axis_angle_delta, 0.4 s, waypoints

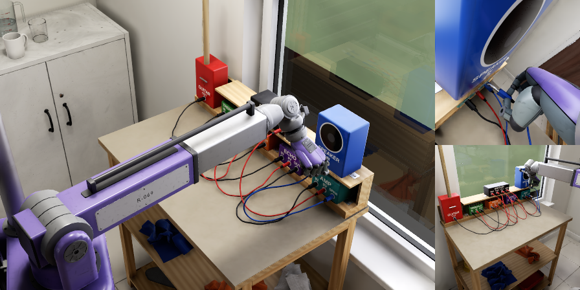R 770 213 984, 2 9 -100, 51 -86 -7, 0, tips 18 38 104, 19 59 105, 7 33 70, -8 29 64, -17 31 57. Base. Camera 146 -916 2053, 23 76 -61, 96 -29 0

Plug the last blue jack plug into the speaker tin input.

position: 0.8 0.3 0.1; rotation: 0.50 -0.80 0.32 0.1; thumb: 0.3 2.4 -2.1; index: 0.5 -2.2 -1.8; middle: 0.0 0.0 0.1; ring: 0.0 0.0 -0.1; little: 0.1 0.0 0.1
base: 0.0 0.0 0.0
